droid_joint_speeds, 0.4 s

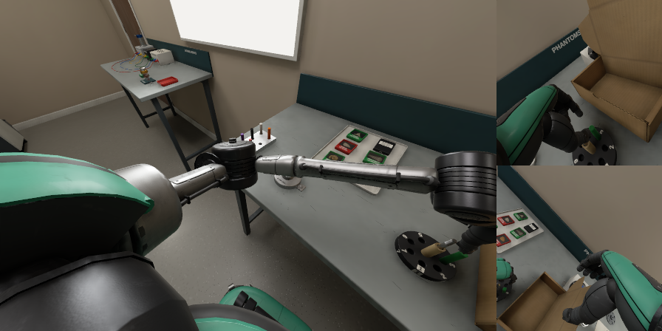R joints 124 77 -67 106 -89 103 -151, 419 -356 1252, 0 0 -100, 100 -1 0, 70, tips 15 4 125, 21 89 126, 4 89 125, -12 90 122, -27 88 109. L joints 71 6 -73 101 38 -68 56, 424 -221 954, -2 -28 -96, -79 59 -16, 13, tips 16 -27 124, 15 -66 125, 7 -44 67, -10 -41 62, -22 -40 56. Torso joints 240. Base. Head 33 40. Camera 127 46 1293, 55 42 -72, 54 -84 -7

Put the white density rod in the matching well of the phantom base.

[0.00, 0.01, 0.00, 0.00, 0.00, 0.00, 0.00, 0.27, 0.000, 0.000, 0.000, 0.000, 0.000, 0.000, 0.000, 0.000, 0.000, 0.000, 0.000, 0.000, 0.000, 0.000, 0.000, 0.02, 0.52, 0.20, 0.27, 0.36, 0.01, -0.39, 0.84, 0.000, 0.000, 0.000, 0.000, 0.000, 0.000, -0.001, 0.001, 0.010, 0.000, 0.002, 0.005, -0.001, 0.000, 0.006, 0.000, 0.000, 0.000, 0.000, 0.00, 0.00]
